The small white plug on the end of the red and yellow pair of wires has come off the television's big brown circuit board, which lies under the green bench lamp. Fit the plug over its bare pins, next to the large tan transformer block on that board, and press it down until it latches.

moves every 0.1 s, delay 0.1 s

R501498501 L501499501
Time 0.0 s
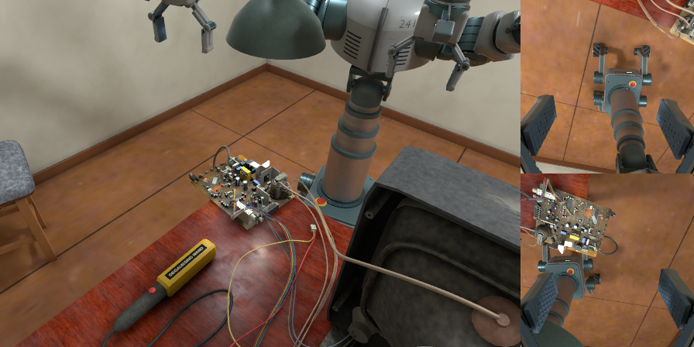C540 R466568423500600500409500541096e468533501 L578572402501600499409501540096e657532407

R501500502500501500500 L501499501500501501500
R502502504501503499492 L500501501501502503491
R502505508502507497500 L498503501502504506500
R501509511502510495485 L495505501503506508488
R501512514503513494500 L493507501505507511500
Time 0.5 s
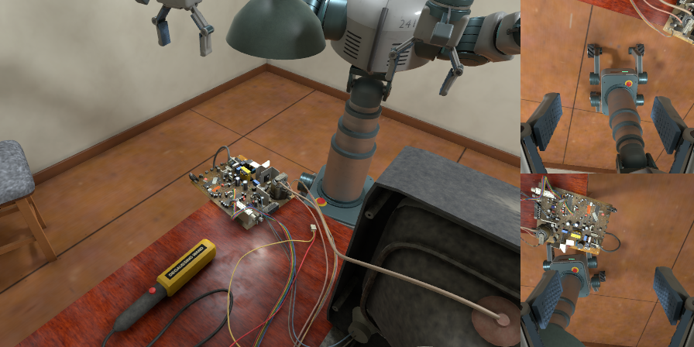C540 R466571425505600501413503550081e467534503 L577573402493600503411493545080e659534406

R500515516504515493493 L491508502506509513488
R501516517505517493500 L491509502506510514500
R501516518505517493491 L491510501506510515488
R501516518504517492500 L491509501506510515500
R501516518504517492492e491511513 L491509502506510515489
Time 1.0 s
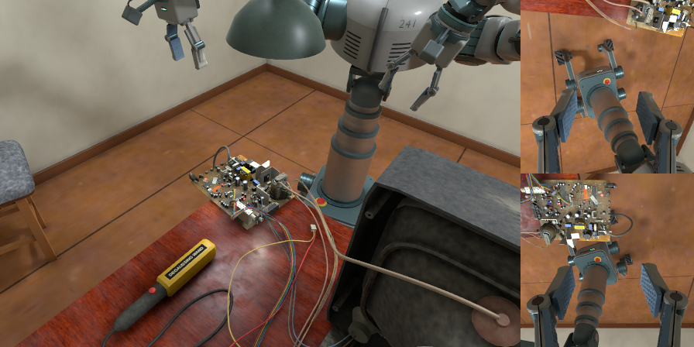C540 R466580434519598505433509574065e461541511 L571579403471594518426466558058e665546402

R500516518505517492500e492511513 L491509502506510514500
R501516517505517492492e493511514 L491509501506510514489
R501517517504517492500 L491509501506510515500e504522495
R501516517504517493492 L491509502506510515491
R501516518505517493500 L492508502505509514500
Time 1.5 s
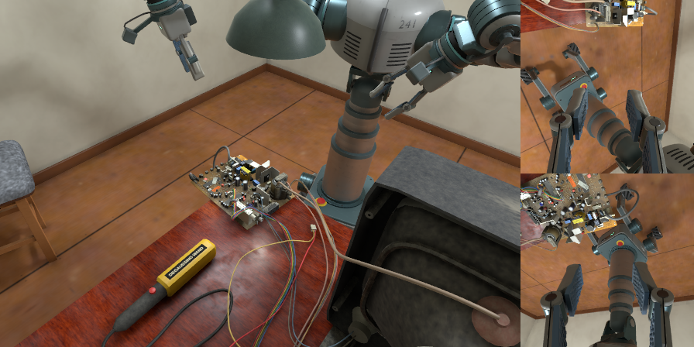C540 R466590443535594503462511592043e457547521 L566585403453581536449442564033e668558399

R501516518505517492492 L493507502505508512497
R500516517504517492500 L495505501504506509500
R501516517504517492492e493522518 L497503501502504506500
R501516517505517492500e494523518 L499501501501502503500
R500516517505517493494e496520519
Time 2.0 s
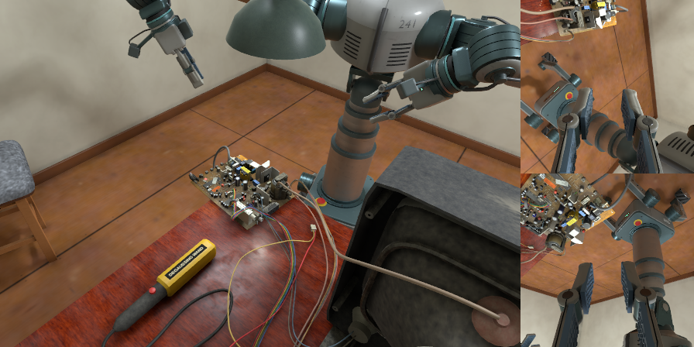C540 R466600452549587497494506600028e454558533 L563588404447571546465432564030e668565398

R501514515504516493500e498516519
R501512514503514494500e499514517
R501509511503510495500e499514512
R501506507502507497500e500508508 L502498501500500501500
R501503504501504499500e500503503
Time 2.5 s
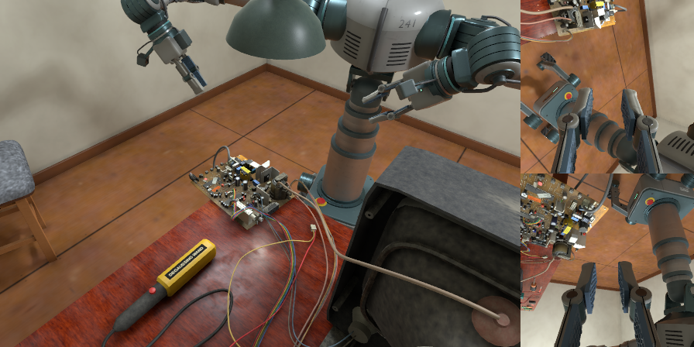C540 R466607458556582490518500598022e454566542 L562588404446571546465432564030e669565398

R501499502500501500497
R501498501500500500500 L501499500
R502498500
hold
hold
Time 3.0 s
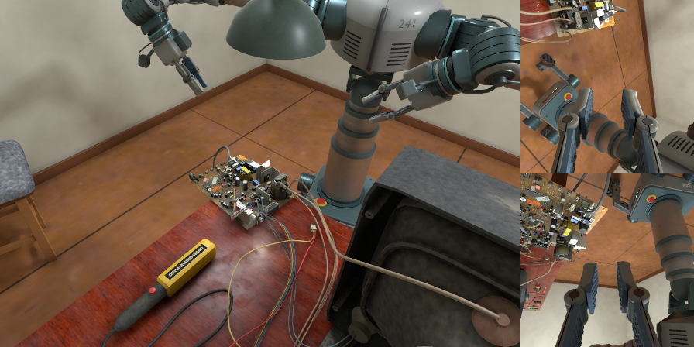C540 R466607459556582489519500598019e454567543 L562588404446571546465432564030e668566398

hold
hold
L502498501
R502496501 L503497502
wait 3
B500499501
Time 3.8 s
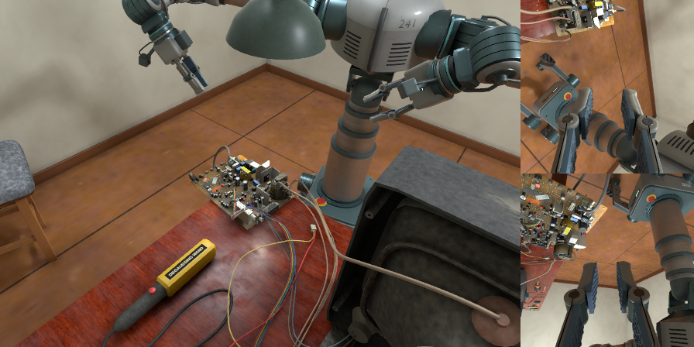C540 R466606459556582489519500598019e454567543 L563588404446571546465432564030e669566398

B504493510
B510483526
B518471543
B523461556
B527456564
